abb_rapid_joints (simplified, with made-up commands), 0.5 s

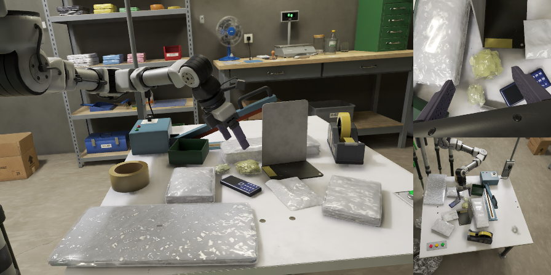R joints -45 77 90 127 124 85 -66, 701 -154 102, 43 -13 -89, -25 -97 2, 90. Torso joints 600. Camera 161 -727 375, 58 75 -32, 78 -62 -6
MoveAbsJ [-45.0,77.5,90.2,126.6,124.4,85.1,-66.1], v10, fine, tool0;
g_MoveTo 90.0;
Set_torso [599.7];

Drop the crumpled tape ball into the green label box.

MoveAbsJ [-42.1,76.1,92.3,124.6,129.0,85.7,-70.9], v50, fine, tool0;
